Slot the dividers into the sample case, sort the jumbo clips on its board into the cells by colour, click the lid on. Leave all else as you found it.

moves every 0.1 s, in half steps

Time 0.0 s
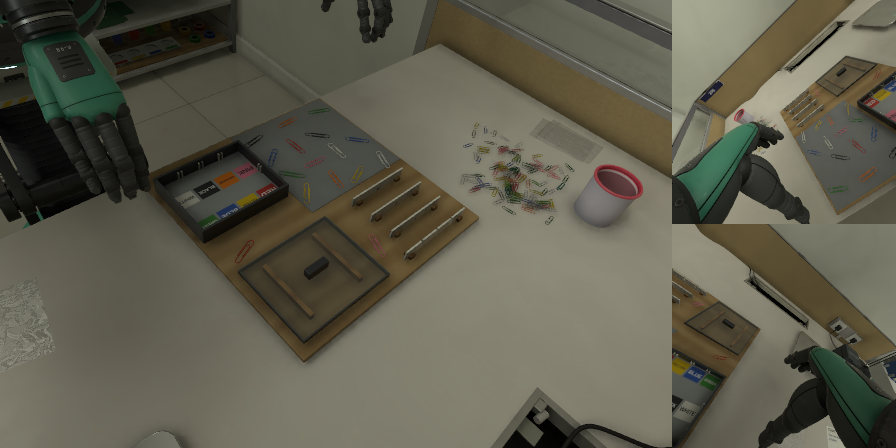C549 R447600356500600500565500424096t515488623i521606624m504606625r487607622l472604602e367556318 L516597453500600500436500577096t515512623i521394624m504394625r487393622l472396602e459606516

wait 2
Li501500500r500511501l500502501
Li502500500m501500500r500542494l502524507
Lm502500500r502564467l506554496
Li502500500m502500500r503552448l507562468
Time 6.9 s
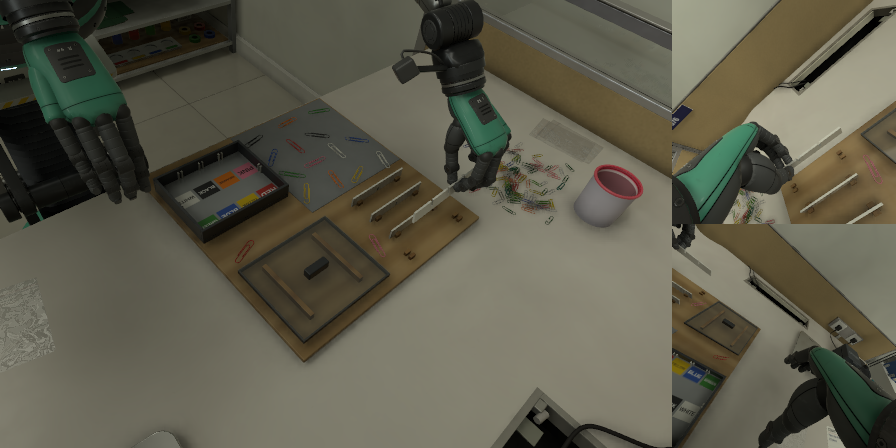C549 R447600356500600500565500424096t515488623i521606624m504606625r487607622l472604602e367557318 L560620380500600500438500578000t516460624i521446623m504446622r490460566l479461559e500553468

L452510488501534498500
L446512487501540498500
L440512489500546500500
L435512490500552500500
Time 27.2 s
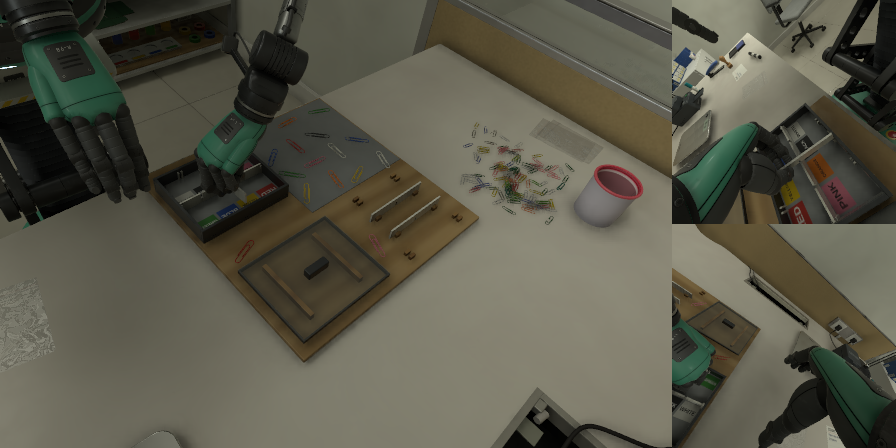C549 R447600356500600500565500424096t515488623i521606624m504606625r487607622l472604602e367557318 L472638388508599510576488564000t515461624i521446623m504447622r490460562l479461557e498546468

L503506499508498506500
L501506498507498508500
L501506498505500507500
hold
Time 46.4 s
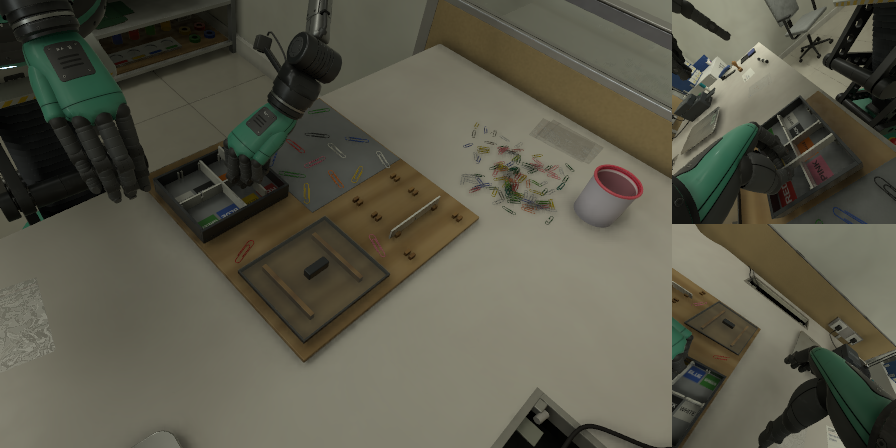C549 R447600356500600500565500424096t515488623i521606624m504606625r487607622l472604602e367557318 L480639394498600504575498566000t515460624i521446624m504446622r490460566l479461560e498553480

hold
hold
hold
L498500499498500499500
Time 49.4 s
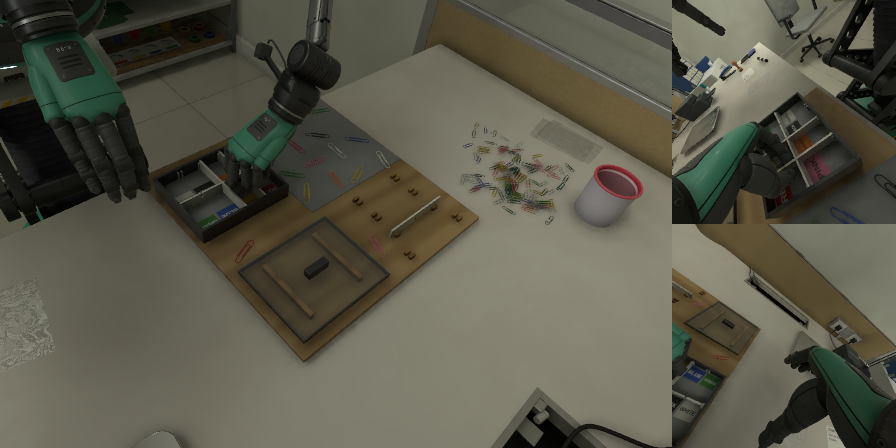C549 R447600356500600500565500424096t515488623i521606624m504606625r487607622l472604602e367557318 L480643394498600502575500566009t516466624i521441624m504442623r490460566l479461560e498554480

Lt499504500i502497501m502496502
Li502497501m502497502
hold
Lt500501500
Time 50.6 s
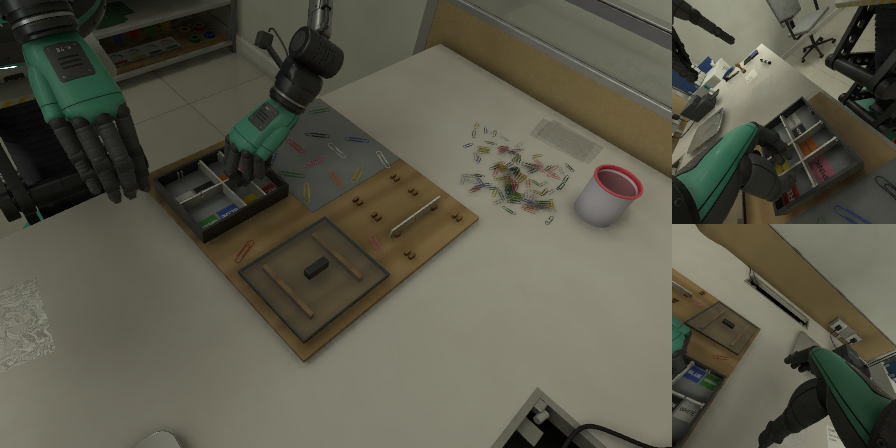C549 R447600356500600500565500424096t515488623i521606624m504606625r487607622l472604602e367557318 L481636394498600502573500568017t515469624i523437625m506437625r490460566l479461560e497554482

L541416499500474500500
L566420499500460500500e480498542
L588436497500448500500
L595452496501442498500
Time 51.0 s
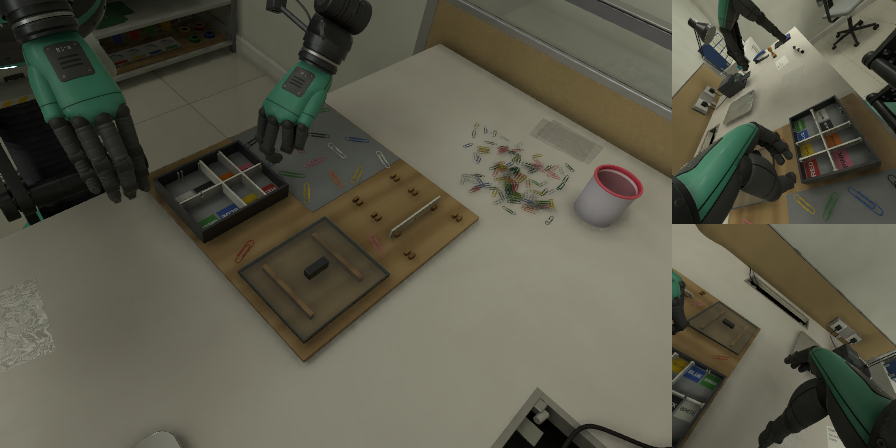C549 R447600356500600500565500424096t515488623i521606624m504606625r487607622l472604602e367557318 L495621393498600501551500586017t515469624i523437625m506437625r490460566l479461560e494554491

L599466496501438498500
L602476495501438498500
L602484495501436498500
L603492494499436497500
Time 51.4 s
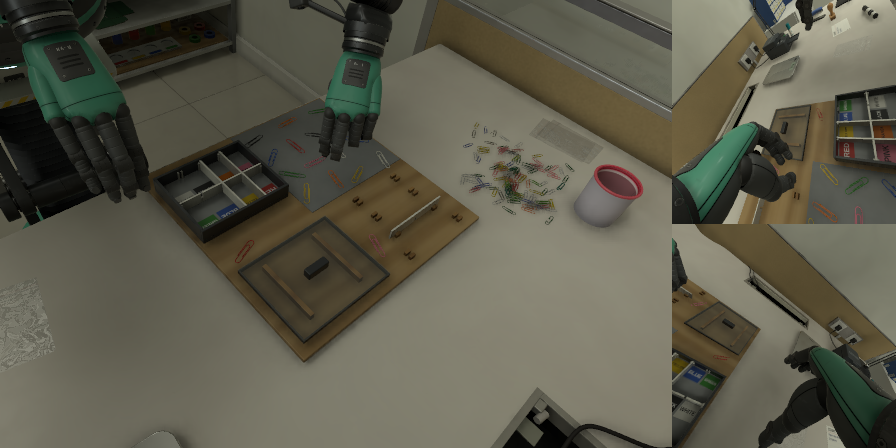C549 R447600356500600500565500424096t515488623i521606624m504606625r487607622l472604602e367557318 L515617392497600501509499600017t515469624i523437625m506437625r490460566l479461560e492552492

L603500494499436497500
L605508495499438497500e501450460
L603518494499438497500
L600526494501438498500
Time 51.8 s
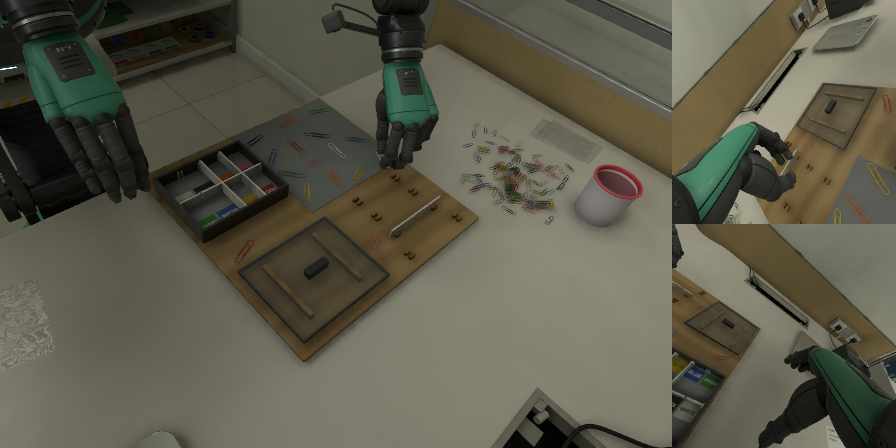C549 R447600356500600500565500424096t515488623i521606624m504606625r487607622l472604602e367557318 L536619391498600500467500594017t515469624i523437625m506437625r490460566l479461560e492544485

L597540493501440498500
L592552492502444496500
L574566494500454496500
L555572495500466496500
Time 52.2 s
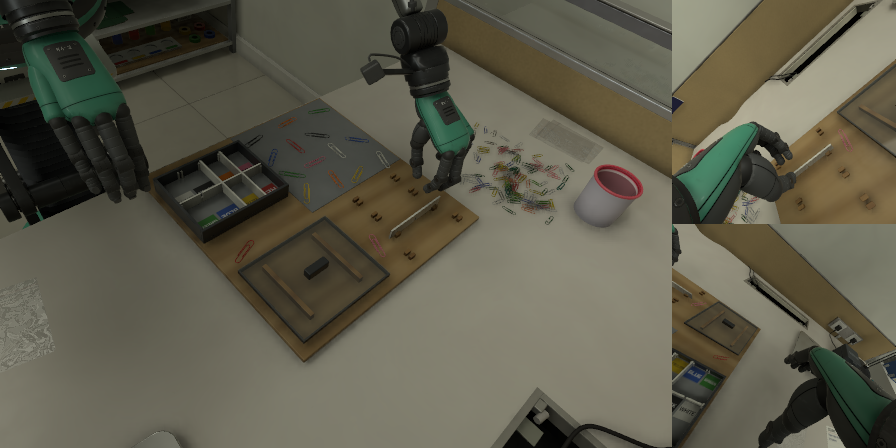C549 R447600356500600500565500424096t515488623i521606624m504606625r487607622l472604602e367557318 L553630390498600500435499576017t515469624i523437625m506437625r490460566l479461560e494538468

L530564498499480497500e510504430
L513548498e507506454
L501528498500498500500
hold
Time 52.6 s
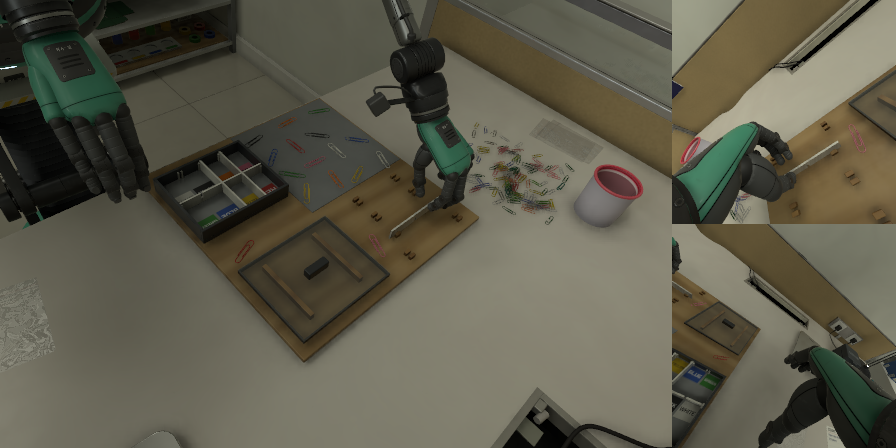C549 R447600356500600500565500424096t515488623i521606624m504606625r487607622l472604602e367557318 L556638389499600500431499572017t515469624i523437625m506437625r490460566l479461560e496539459

hold
hold
L499518502t500499500i500501500
L499536502t500495499i500503499m500502499r500500498l500500498
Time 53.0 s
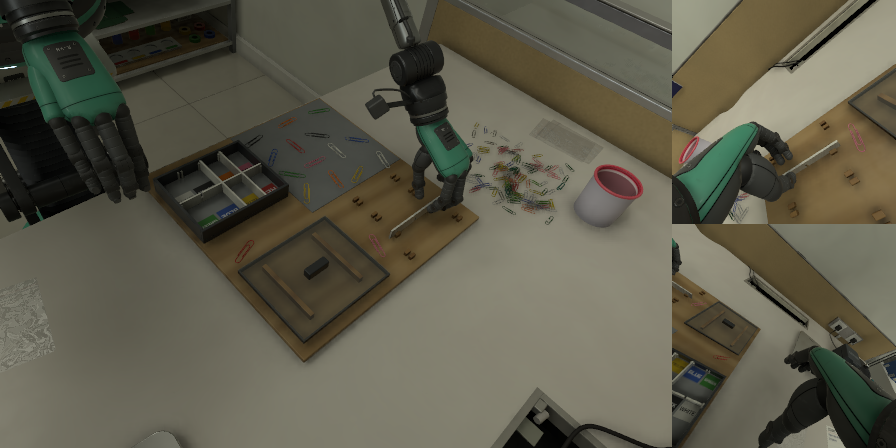C549 R447600356500600500565500424096t515488623i521606624m504606625r487607622l472604602e367557318 L555641390499600500431499572016t515469624i523438625m506437625r490460566l479461560e496540458

L499540502t500499500i500501500m501500500r500500499l500500499
L500530500t500496499i500502499m500502499
L500514500t501494498i500503499m500503499r500500497l501500497
L499506502500498500500t500501500i500499500m500499500r500500501l500500501
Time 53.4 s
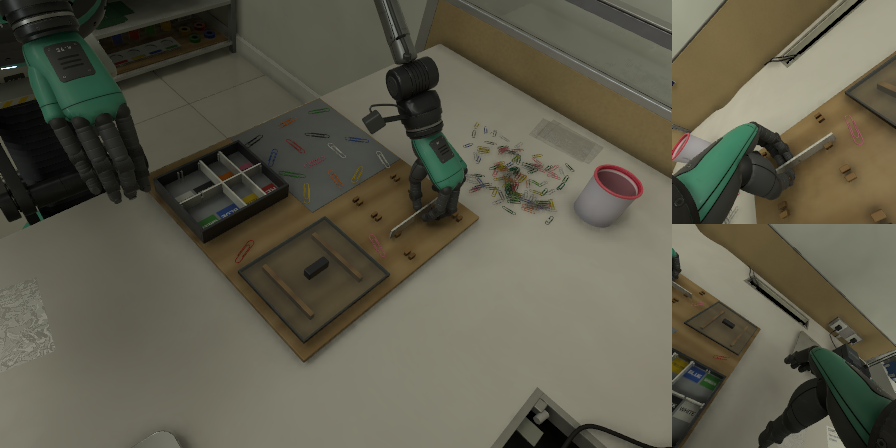C549 R447600356500600500565500424096t515488623i521606624m504606625r487607622l472604602e367557318 L556646390499600500431499572008t516463623i523441624m506440624r490460564l479461558e498543456

L500498500t500499500i500500501m500500501r500499500l501500500
Lt500497500i500501500m500501500r500499498l500499498
Lr500500497l501499497
Lt500497500i499504498m499504498l501500498
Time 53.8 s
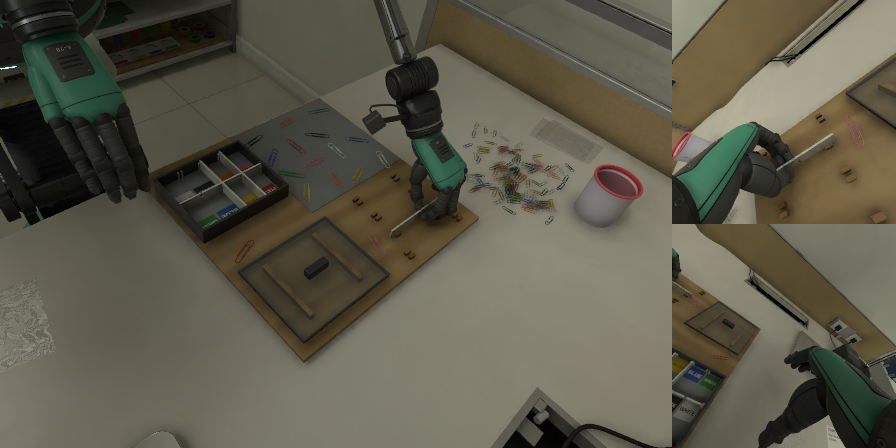C549 R447600356500600500565500424096t515488623i521606624m504606625r487607622l472604602e367557318 L556646390499600500430499571005t516461623i523441624m506440624r490460562l479460556e497542455

Lt500497500i499504498m499504498
Lt500497500i499504499
Lt500496499i499503499m499503499
Lt500496499
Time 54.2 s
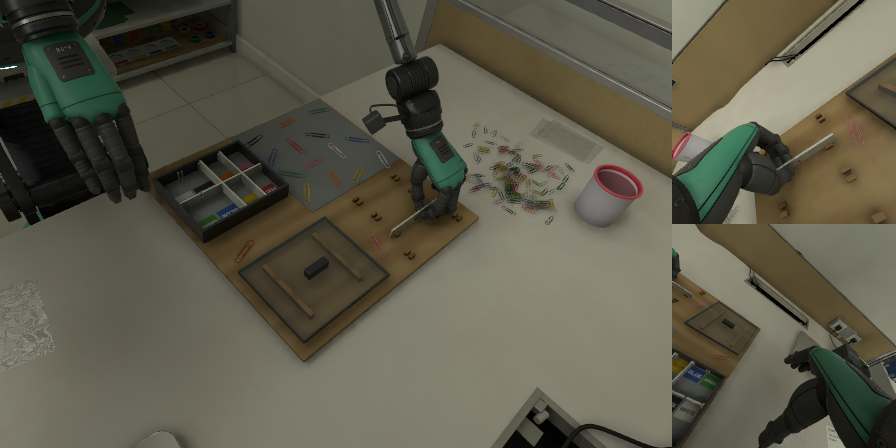C549 R447600356500600500565500424096t515488623i521606624m504606625r487607622l472604602e367557318 L556646390499600500430499571000t515460623i522444623m505444623r490460562l479461556e497542455

Li499504499
Lm499502500
Li499504498
Li499504498
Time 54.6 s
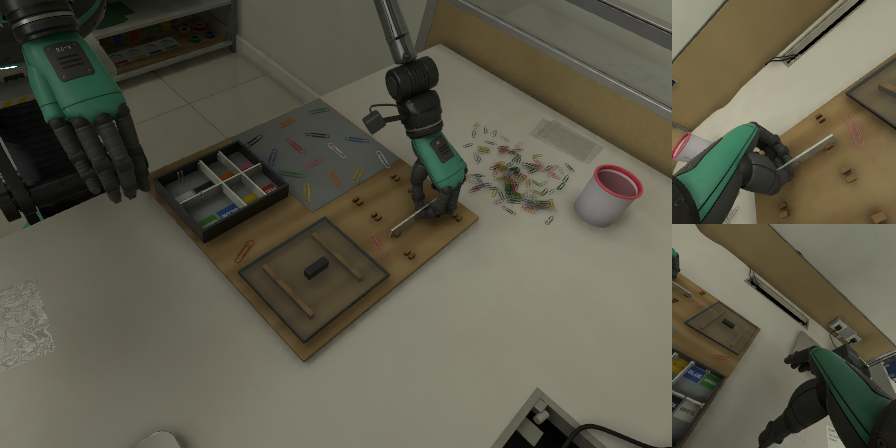C549 R447600356500600500565500424096t515488623i521606624m504606625r487607622l472604602e367557318 L556646390499600500430499571000t515460623i521445623m504445623r490460562l479461556e497542455

Lm500503499
hold
hold
L500490500
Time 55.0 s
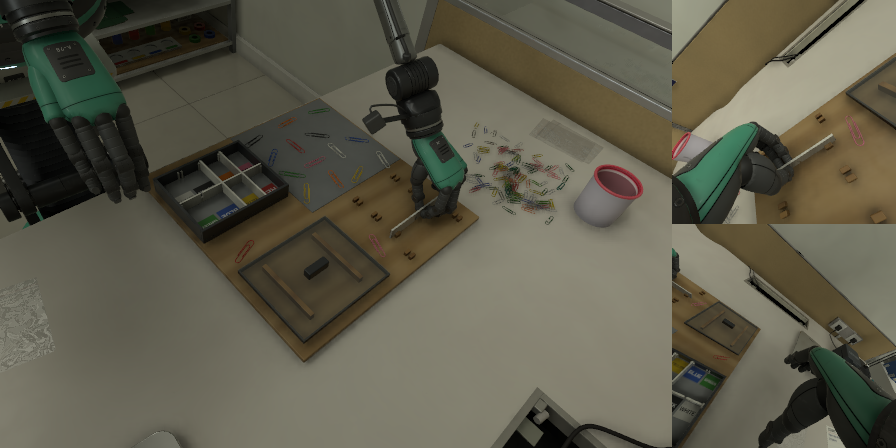C549 R447600356500600500565500424096t515488623i521606624m504606625r487607622l472604602e367557318 L556646390499600500430499571000t515460623i521446623m504445623r490460562l479461556e497542455

L497478501500502500500
L491452500500504500500
L480430499500510500500
L451414494501524498500
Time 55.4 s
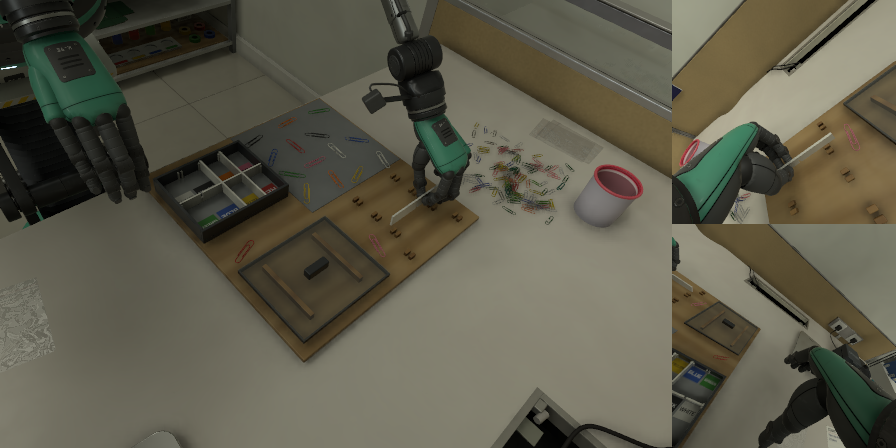C549 R447600356500600500565500424096t515488623i521606624m504606625r487607622l472604602e367557318 L553635389499600500434499575000t515460623i521446623m504446623r490460562l479461556e496539460

L422414493504540497500e476472575
L399426489504550497500
L388444488504556497500
L382460487502560496500
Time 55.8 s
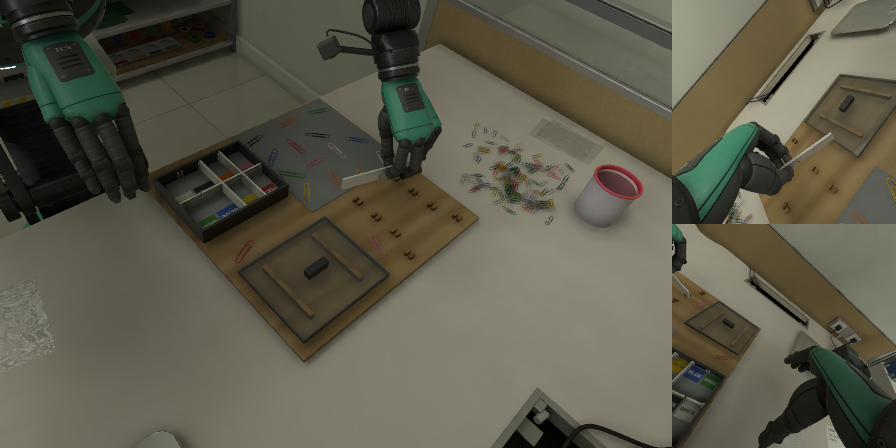C549 R447600356500600500565500424096t515488623i521606624m504606625r487607622l472604602e367557318 L533622387503600502463500593000t515460623i521446623m504446623r490460562l479461556e492535476

L380470488502562496500
L378480487502562496500e497528544
L376488486502562496500
L376494486500562496500
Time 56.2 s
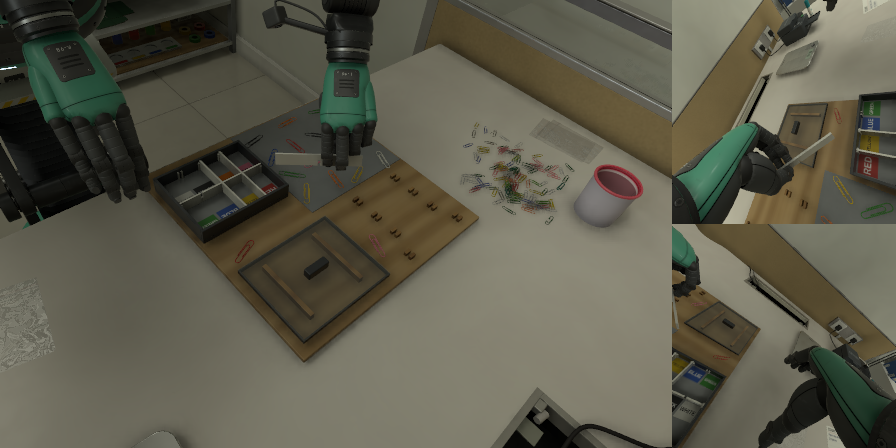C549 R447600356500600500565500424096t515488623i521606624m504606625r487607622l472604602e367557318 L509618385507600500505499600000t515460623i521446623m504446623r490460562l479461556e491540485

L376500486500564496500
L378508487499564497500
L378516487499562497500
L380528488497560496500
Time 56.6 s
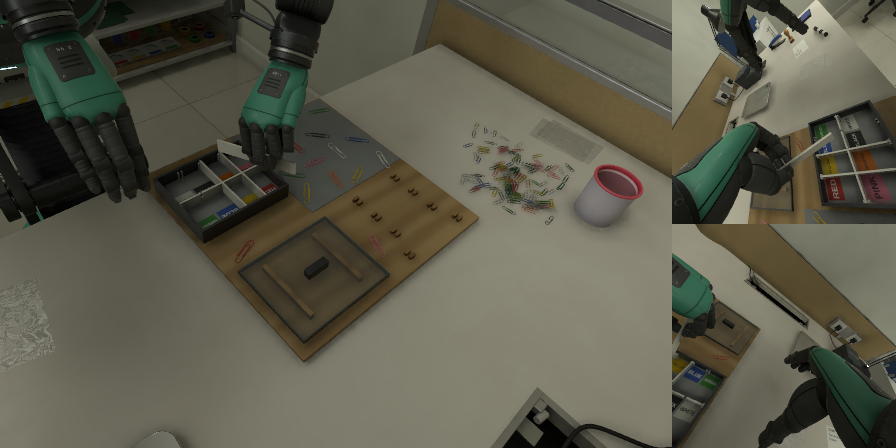C549 R447600356500600500565500424096t515488623i521606624m504606625r487607622l472604602e367557318 L485619383510599496546499589000t515460623i521446623m504446623r490460562l479461556e493545485

L382538487497560496500e518498453
L402550489496550498500e519500447
L423556491497538501500e519504447
L454552496499524502500
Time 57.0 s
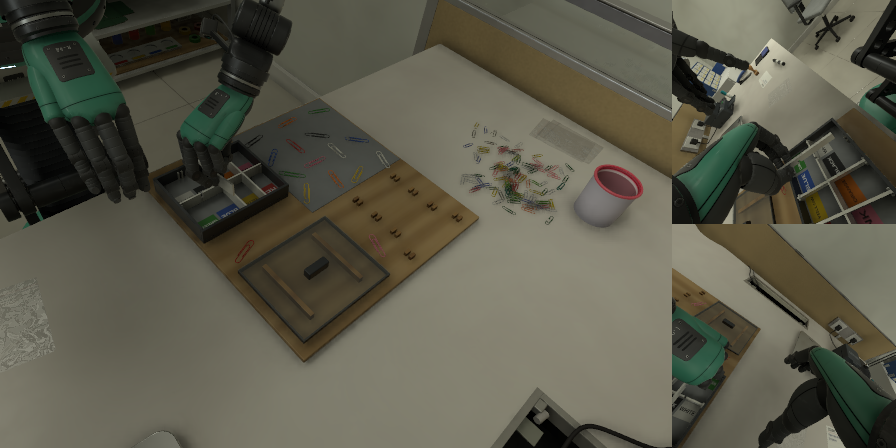C549 R447600356500600500565500424096t515488623i521606624m504606625r487607622l472604602e367557318 L467629381510599491571499570000t515460623i521446623m504446623r490460562l479461556e496544476

L478538499499512502500
L493520501
L497508501
hold
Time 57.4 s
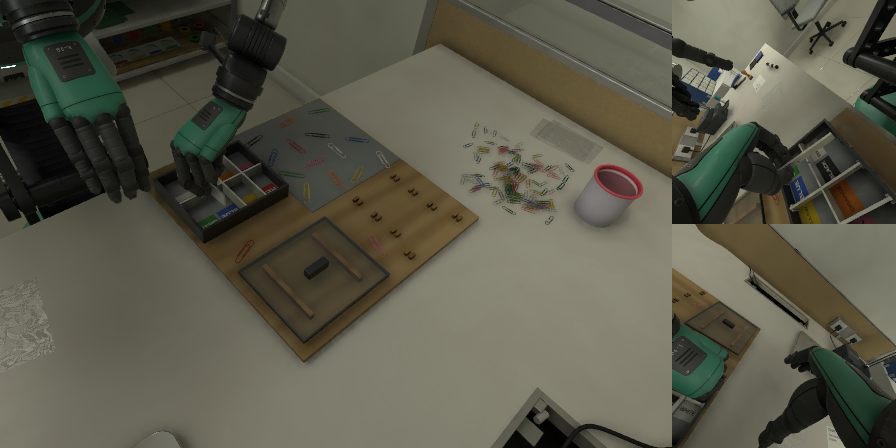C549 R447600356500600500565500424096t515488623i521606624m504606625r487607622l472604602e367557318 L465633381509599490573500568000t515460623i521446623m504446623r490460562l479461556e497545472

hold
hold
L499510502504500493500
L498518504508500489500
L496518503507500490500
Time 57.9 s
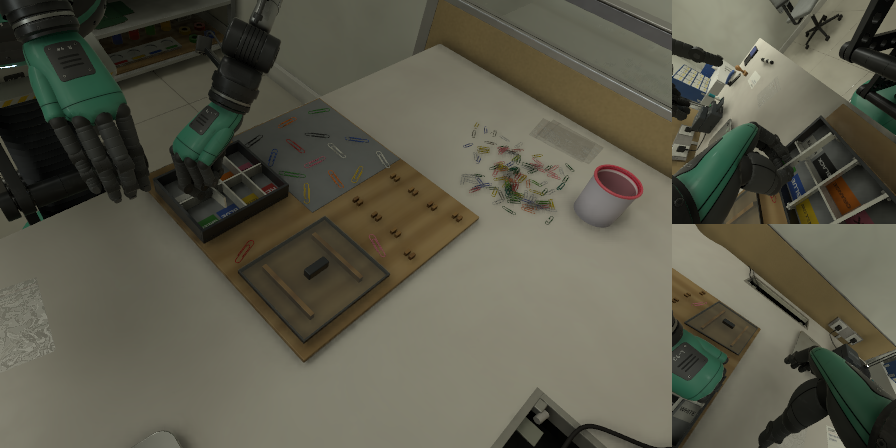C549 R447600356500600500565500424096t515488623i521606624m504606625r487607622l472604602e367557318 L466635382514599494573494568000t515460623i521446623m504446623r490460562l479461556e497543469

L497512501
L498508499
hold
L496502498
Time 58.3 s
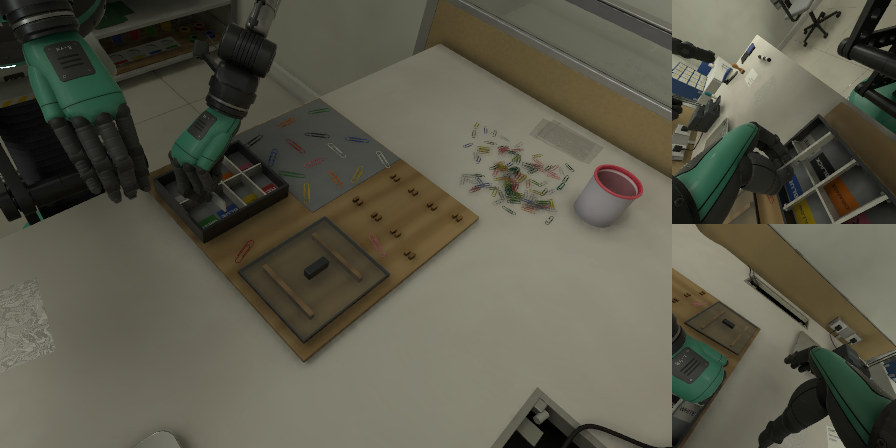C549 R447600356500600500565500424096t515488623i521606624m504606625r487607622l472604602e367557318 L465637381514599494573493568000t515460623i521446623m504446623r490460562l479461556e497541466

L496502498
L496504498
hold
L500502500
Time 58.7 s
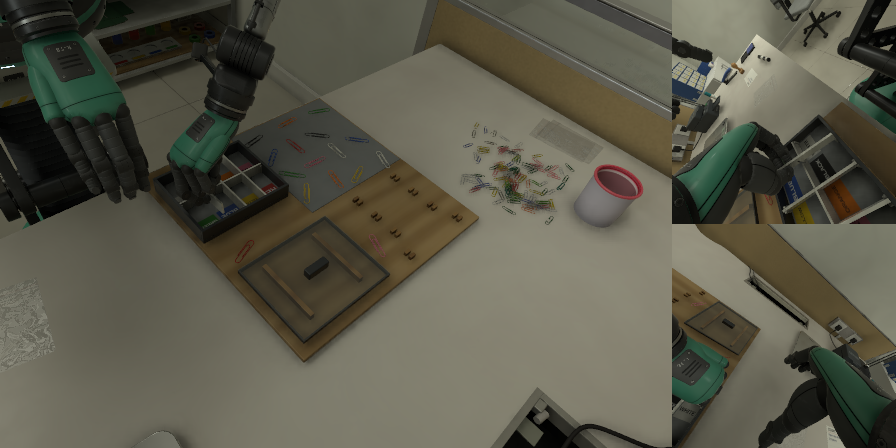C549 R447600356500600500565500424096t515488623i521606624m504606625r487607622l472604602e367557318 L465637381514599494573493568000t515460623i521446623m504446623r490460562l479461556e497541465

hold
L501500503
hold
hold
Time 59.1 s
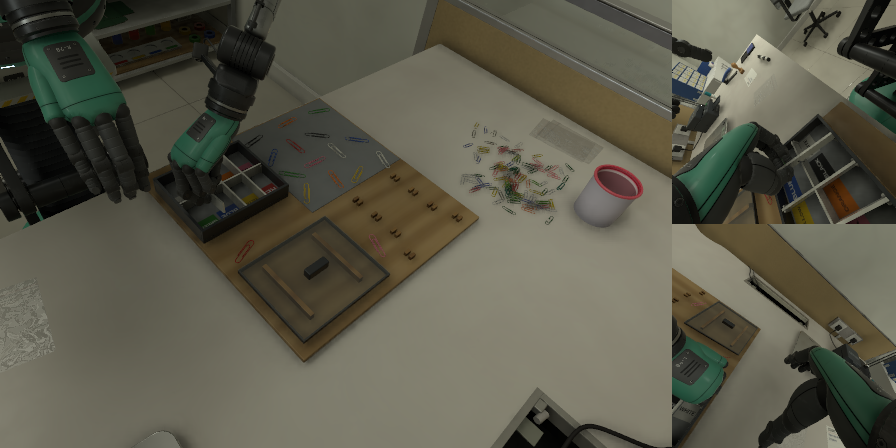C549 R447600356500600500565500424096t515488623i521606624m504606625r487607622l472604602e367557318 L465637381514599494573493568000t515460623i521446623m504446623r490460562l479461556e497541466

L500500500
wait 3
L500502500504500505500
L503504499508500506500
L503506499509500509500
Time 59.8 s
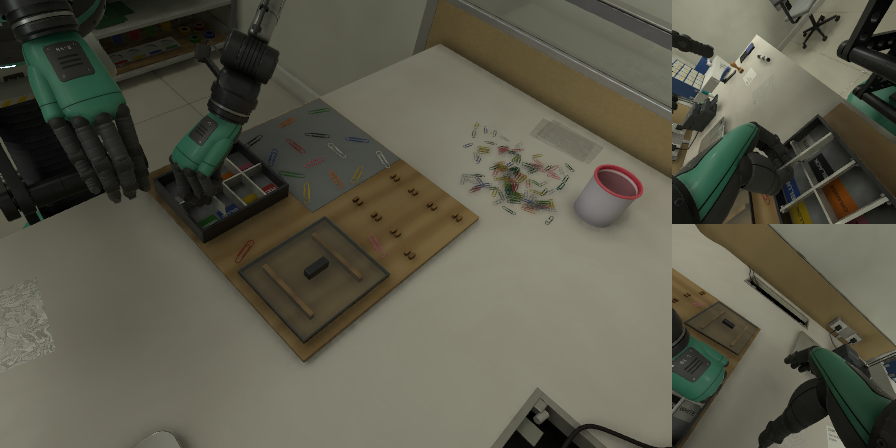C549 R447600356500600500565500424096t515488623i521606624m504606625r487607622l472604602e367557318 L465638381512599497573493568000t515460623i521446623m504446623r490460562l479461556e497543465

L503504499507500508500
L503504499507498508500
L501504498508498506500
L501506498506500506500
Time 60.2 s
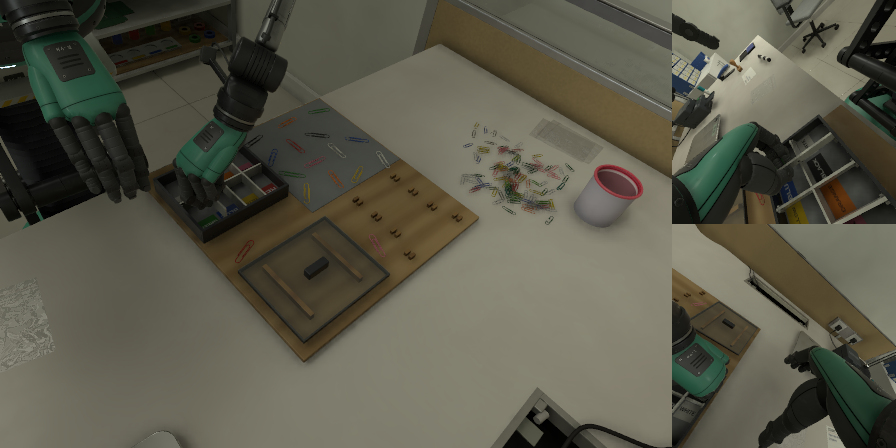C549 R447600356500600500565500424096t515488623i521606624m504606625r487607622l472604602e367557318 L465639381506600503573493568000t515460623i521446623m504446623r490460562l479461556e499546464

hold
L501502498501502503500
L498500499502502501500
L496502498502502501500
